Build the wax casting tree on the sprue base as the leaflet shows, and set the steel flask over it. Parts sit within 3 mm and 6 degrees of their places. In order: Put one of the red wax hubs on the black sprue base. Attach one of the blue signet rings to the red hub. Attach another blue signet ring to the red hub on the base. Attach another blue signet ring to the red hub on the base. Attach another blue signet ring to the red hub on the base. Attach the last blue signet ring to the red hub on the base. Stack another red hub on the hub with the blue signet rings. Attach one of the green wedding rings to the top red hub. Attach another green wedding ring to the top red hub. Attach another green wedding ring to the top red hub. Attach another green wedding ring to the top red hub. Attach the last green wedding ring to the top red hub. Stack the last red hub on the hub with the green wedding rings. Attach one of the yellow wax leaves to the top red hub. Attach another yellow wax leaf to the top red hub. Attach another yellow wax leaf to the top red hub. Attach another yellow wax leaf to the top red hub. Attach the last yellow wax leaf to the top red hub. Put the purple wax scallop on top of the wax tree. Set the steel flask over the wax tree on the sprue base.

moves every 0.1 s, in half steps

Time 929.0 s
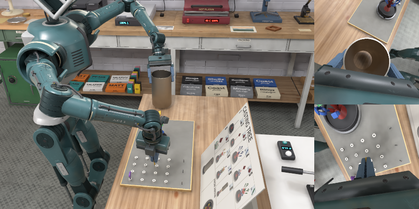C531 R491698478501597526595508469003e421617452 L499682600507583444401500487099e457604687

R496472532513534510500
R496472532513532510500
R495472529511532508500
R495474529511534508500e494488498
R498472529513534510500
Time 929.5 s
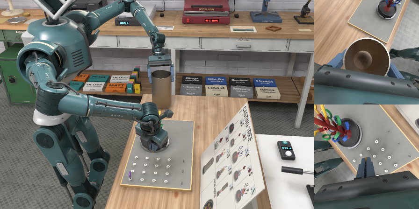C531 R490691486503593535579520442003e419615451 L499682600507583445401500487099e457604687

R497472530513532510500
R495474529513532510500
R495474529513534510500
R498472529511534508500
R498472529511532508500
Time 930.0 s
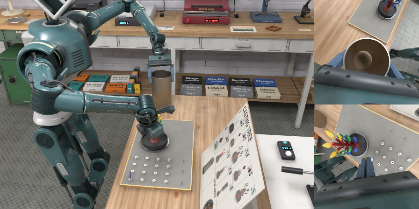C531 R490684494507590544556533424003e416614450 L499682600507583444401500487099e456604687

R497472530513532510500
R498472529514532508500e490488497
R498472529512534507500
R497472528511534508500
R497474528513532510500
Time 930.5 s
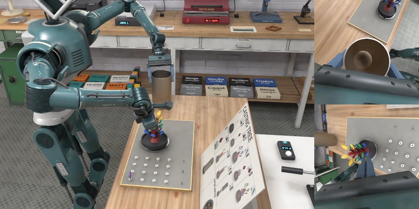C531 R489677502515585550528545415003e413611449 L499682600507583444401500487099e457604687

R498472529513532510500
R498474529513534510500
R498484526511534508500
R497500523511532508500
R498510519510526507500
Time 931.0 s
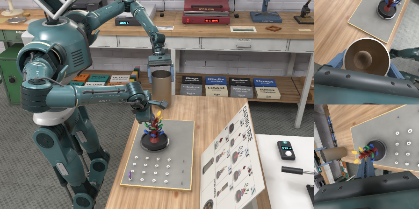C531 R489673509523582553498555416003e410611448 L499682600507583445401500487099e457604687

R499514514508518506500
R500510507505510504500
hold
hold
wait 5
R499502502498500499500
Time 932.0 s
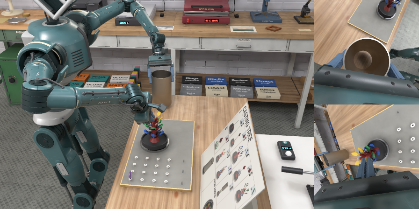C531 R489675510525581554491557418003e410611448 L499682600507583445401500487099e457604687

R500504503
R499506504
R499508504
R499508504
R499508504503500500500
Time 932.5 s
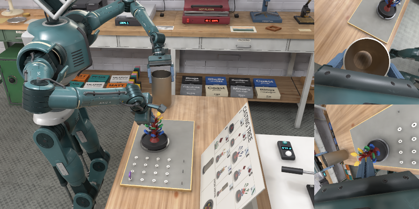C531 R489677511525581553491556418003e411611448 L499682600507583445401500487099e457604687

R499508504504500498500
R499506504506500499500
R499504502506500499500
R500502500
R500502500503500500500
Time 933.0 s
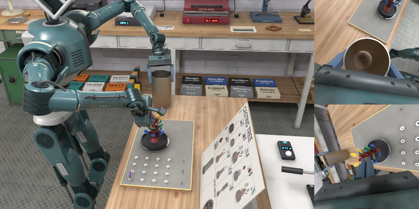C531 R489678512526579556492560420003e411613448 L499682600507583445401500487099e457604687

R499500502
hold
hold
hold
R498500499500500500515
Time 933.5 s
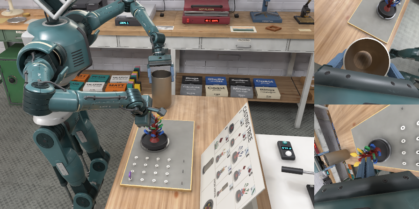C531 R489678512526578557492560421003e411613448 L499682600507583444401500487099e457604687

hold
hold
hold
hold
hold
R498490493
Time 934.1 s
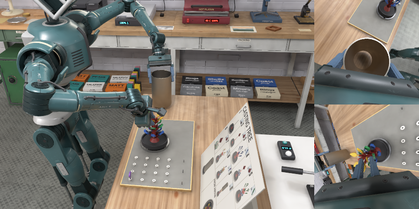C531 R489679512526578557492560421018e411613448 L499682600507583444401500487099e457604687

R498484486498498499500
R493486477495492496500
R489494472494482495500
R485506466490474493500
R483516467489470492500
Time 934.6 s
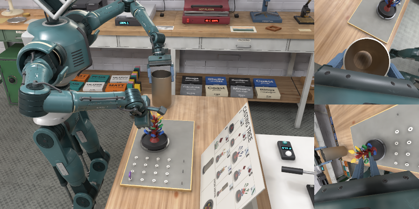C531 R488676507523579556501558418018e408614447 L499682600507583444401500487099e457604687

R481518465487468490500
R481518465487466490500
R481520465487466490500
R483520467487468490500
R481520465486468489500
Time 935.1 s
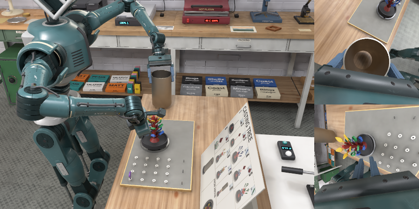C531 R483682497513584552533546418018e406616446 L499682600507583445401500487099e457604687

R481520465487466490500
R482518464487466490500e496500499
R484518465487468490500e496496499
R484518465487468490500
R482520464487468490500
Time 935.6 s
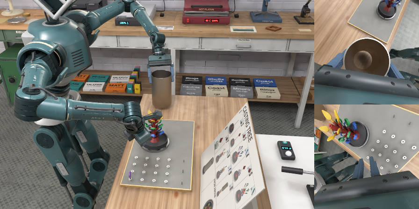C531 R478687488506589545561533428018e404616446 L499682600507583444401500487099e457604687

R482520464487466490500
R484518465487468490500
R484518465487468490500
R482518464486466489500
R484518465486466489500
